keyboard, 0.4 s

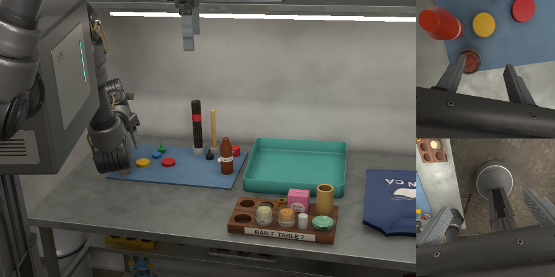R -50 347 1244, 0 100 0, -8 0 -100, 110. L -306 879 1875, 15 97 20, 82 -1 -57, 58. Base. Camera 1004, -2 42 91, 100 5 0

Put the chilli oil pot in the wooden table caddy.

L> a22 f16 w4 i1 q1
